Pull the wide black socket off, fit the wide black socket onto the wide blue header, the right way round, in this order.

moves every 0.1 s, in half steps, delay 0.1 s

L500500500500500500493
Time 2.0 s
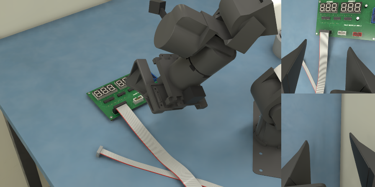C543 R536604529437577488434456560075 L497621395443580520577542549075

L498500499496508499500
L495502496487518497492
L488502499474536498500
L483498502466554499493
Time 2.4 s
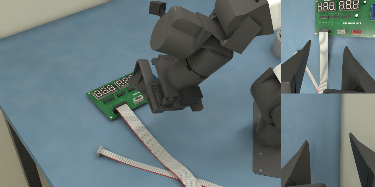C543 R536604529437577488434456560075 L497622395446582520581543540061

L480498503460566499500
L482500501458572498493
L484502501460572499500
L486502502461574498500
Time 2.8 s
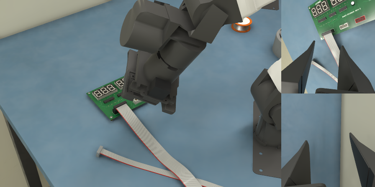C543 R536604529437577488434456560075 L493622395454587520588548493047

L486504502462574496500
L485504503464574498500
L486504502467576497500
L486506502468576496500
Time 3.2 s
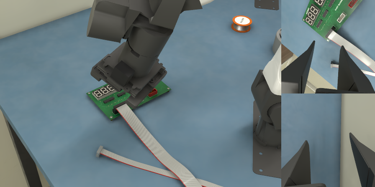C543 R536604529437577488434456560075 L490623396464591518573540445047

L486506502470576497500
L488508503471576495500
L489508501471578495500
L488510503474578495500
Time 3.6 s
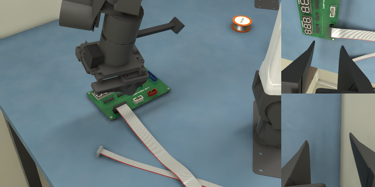C543 R536604529437577488434456560075 L488625396474595516537525411047

L490510503476578494500
L490512503476578494500
L492512501478580493500
L492514504478580493500
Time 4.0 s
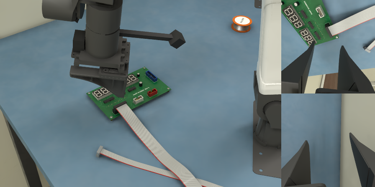C543 R536604529437577488434456560075 L486627397484598511490510401047

L493514502481580493500
L496516502482580491500
L496516502485574491500
L496516502487564490500
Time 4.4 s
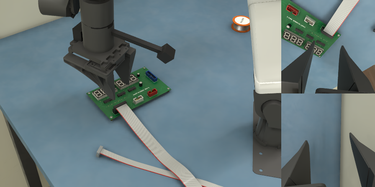C543 R536604529437577488434456560075 L485630397493600506443500418047

L497512500491548493500
L497508500494536495500
L497506500495524496500
hold
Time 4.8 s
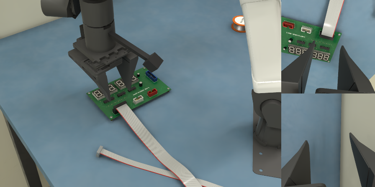C543 R536604529437577488434456560075 L485632397498600502422499438047

L498504499497506498500
hold
L499500502
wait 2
L500512503496502502500
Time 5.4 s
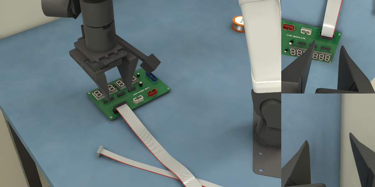C543 R536604529437577488434456560075 L485632397498600502420500440047

L502526507496500505500
L505542509495500504500
L506546505
L504540501
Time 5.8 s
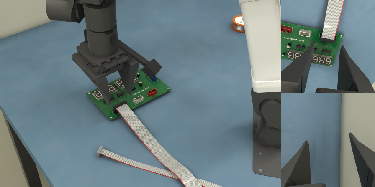C543 R536604529437577488434456560075 L485636398496600500420497441047

L504532498
L506524499
L504518498
hold
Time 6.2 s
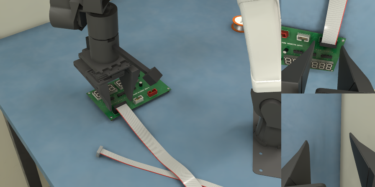C543 R536604529437577488434456560075 L485640399495600500420496441047

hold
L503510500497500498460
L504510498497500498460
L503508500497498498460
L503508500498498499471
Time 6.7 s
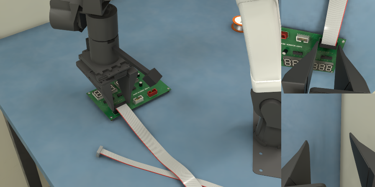C543 R536604529437577488434456560075 L485641398495600500420496441030

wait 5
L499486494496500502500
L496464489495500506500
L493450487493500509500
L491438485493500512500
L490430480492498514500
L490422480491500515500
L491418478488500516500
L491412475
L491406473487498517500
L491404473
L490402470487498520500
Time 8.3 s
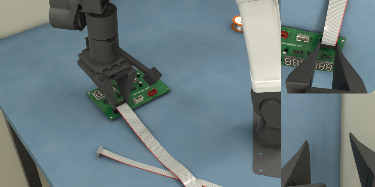C543 R536604529437577488434456560075 L485639398496600499420496440029

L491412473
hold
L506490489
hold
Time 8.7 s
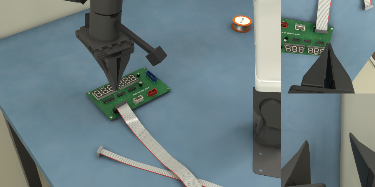C543 R536604529437577488434456560075 L483626395485599496421485440000

hold
L503502492
L500500500502500501540
L502502501509500502540
L502504501516500505540
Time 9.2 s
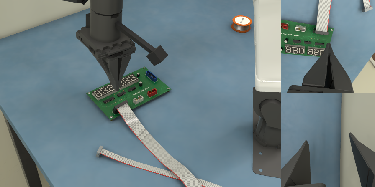C543 R536604529437577488434456560075 L483626395485599496421486440011

L504506498525502507522
L504504501531502509500
L503506502534502511500
L505510504533504513500
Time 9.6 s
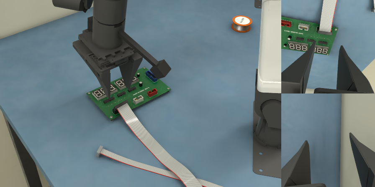C543 R536604529437577488434456560075 L484628395483598511421493439044

L503512502532504514500
L503512502531504516500
L502510501528504516500
L500510500523504516500
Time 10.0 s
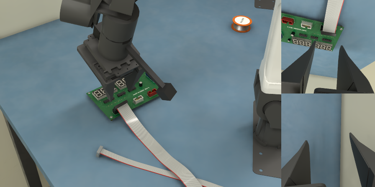C543 R536604529437577488434456560075 L485631396475592531420499440044

L500506500517504511500
L500504500511502509500
L500502500508502506500
hold
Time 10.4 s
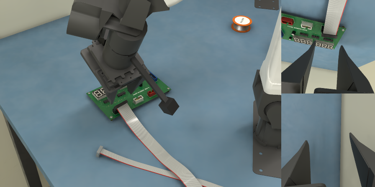C543 R536604529437577488434456560075 L485632396471587539419500441044

hold
hold
L496510502501502498500
L496524502502502494500
L499532502503502492500
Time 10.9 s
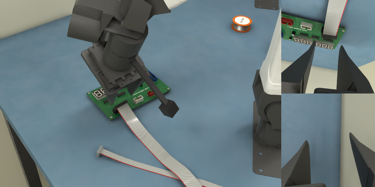C543 R536604529437577488434456560075 L485633396472587541419501441044

L500530503
L502524501501500498500
L503522500
hold
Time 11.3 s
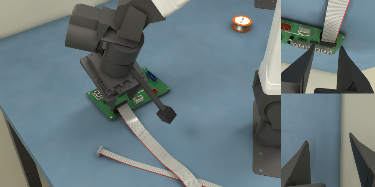C543 R536604529437577488434456560075 L485637396474587541419503442044

hold
hold
L502510501501500498460
L502510501501500498460
L503508500501500498462
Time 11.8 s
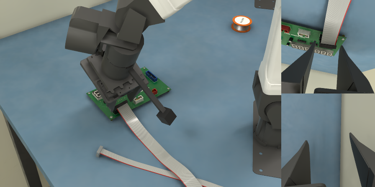C543 R536604529437577488434456560075 L485638396474587541419503442038

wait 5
L499490502500500500500
L496476505
L491472511501494496500
L484476521500486490500
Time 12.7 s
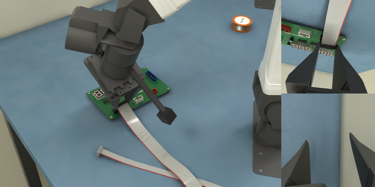C543 R536604529437577488434456560075 L485637397475587542419504442029

L473480535499478484500
L466484544499472479500
L469486547500468474500
L475488546500466474500
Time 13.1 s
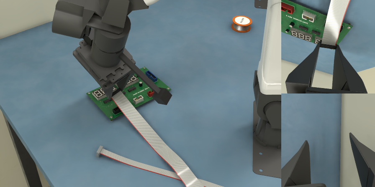C543 R536604529437577488434456560075 L481633402477589539427511432029

L484492543498466476500
L491494541496466476500
L499496537496466476500
L505496536496464476500
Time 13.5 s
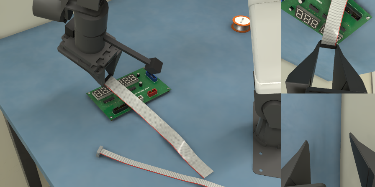C543 R536604529437577488434456560075 L478631410483592535446520418029

L512498534494464478500
L517498531493464480500
L528500526492464481500
L534500524493462482500
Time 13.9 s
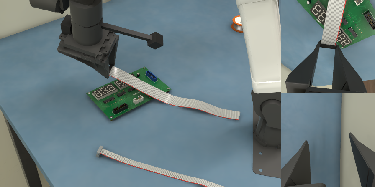C543 R536604529437577488434456560075 L479631416488595529469524408029

L538502522492462484500
L545502517492462484500
L549500512491462485500
L547500511493462487500
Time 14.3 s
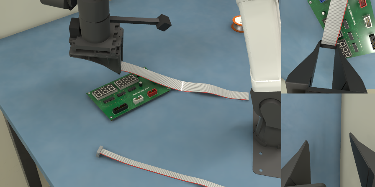C543 R536604529437577488434456560075 L485632421492597522495522403029

L547502511491462488500
L548506509489462489500
L548508507487462490500
L545508504489462491500
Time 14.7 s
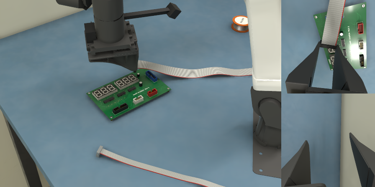C543 R536604529437577488434456560075 L493633423496599516520516403029

L542510502489462491500
L534510501488462493500
L527508501489466494500
L520506500491472495500
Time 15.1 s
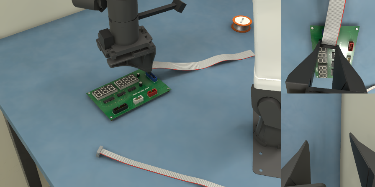C543 R536604529437577488434456560075 L500635424499600508544508410029

L514504498494480498500
L510502497494486501500
L508500496496492499500
hold
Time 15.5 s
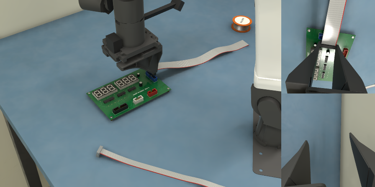C543 R536604529437577488434456560075 L502636424500600503557503418029

L506498499
L506498499499498502500
hold
L504498498
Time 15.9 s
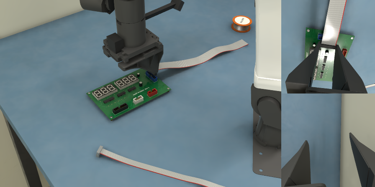C543 R536604529437577488434456560075 L502636424500600503558502419029

hold
L502500501
L498506506499500502500
L494512508498500503500
L495516509496500502500
L498518506
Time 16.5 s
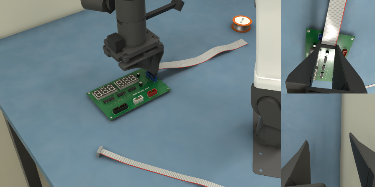C543 R536604529437577488434456560075 L502637425499600502558503419029

L502518504
L500516503
L502514501496500499500
L502514501
